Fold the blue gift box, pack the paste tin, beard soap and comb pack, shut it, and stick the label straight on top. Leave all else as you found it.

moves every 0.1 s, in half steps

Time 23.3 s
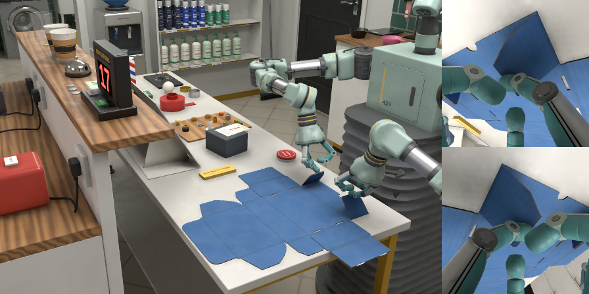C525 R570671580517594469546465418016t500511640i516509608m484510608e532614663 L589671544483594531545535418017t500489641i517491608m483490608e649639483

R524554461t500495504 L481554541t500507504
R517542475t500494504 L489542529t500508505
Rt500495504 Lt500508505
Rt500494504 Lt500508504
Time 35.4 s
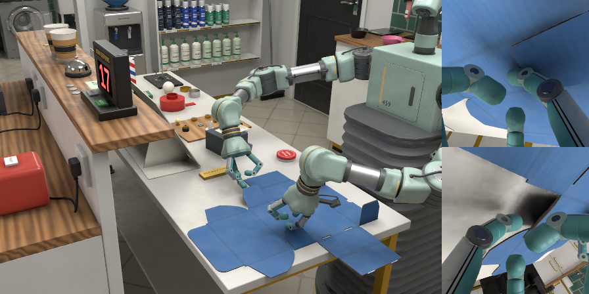C525 R513677569523584450543445428009t500500647i516509608m484510608e533620660 L541680519478594527545534417011t500497646i517491608m483490608e623633493

R537480440511502506500
R532458444515502509500 Lt500506502
R533452446518502512500 Lt500507503
R534456443518500512500 Lt500508504
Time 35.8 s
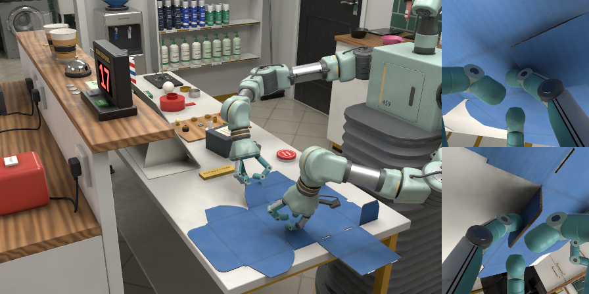C525 R518673560519588456545452424010t500500647i516509608m484510608e532615651 L541680519478594527545534417012t500496644i517491608m483490608e623633493

R536468438518500512500
R537484436517500510500t500501499
R539498435517502510500 Lt500509505
R537516440
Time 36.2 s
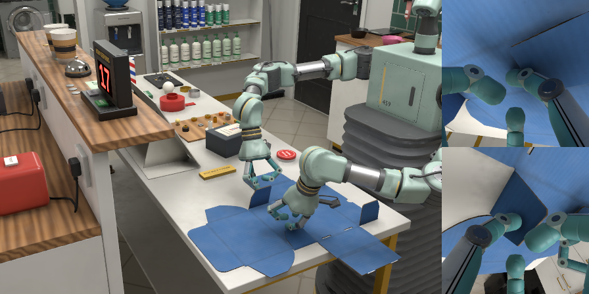C525 R523670550514593465547463420010t500499647i516509608m484510608e534610638 L541680519478594527545534417011t500497644i517491608m483490608e623633494

R534530443t500502499 Lt500510505
R529544452t500502499 Lt500510505
R524552461 Lt500511506
R517542475
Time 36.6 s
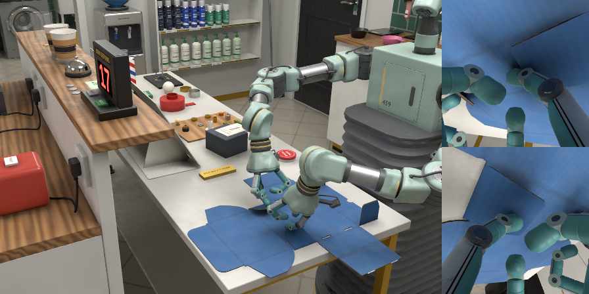C525 R528676541513594468547466419010t500501646i516509608m484510608e537612629 L541680519478594527545534417011t500498645i517491608m483490608e623633494

Lt500512506
hold
Lt500512505
Rt500498501
Lt500512505
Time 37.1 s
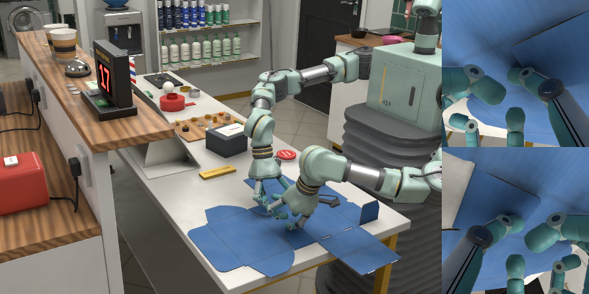C525 R529679540512594468547466419011t500502645i516509608m484510608e538614627 L540680520478594527544534417010t500499646i517491608m483490608e623633494

R500484504 L511492486
R496454511t500497502 L522462466t500512506e512484484
R490426522 L534430452
R486412532497500499500 L539402450501504502500
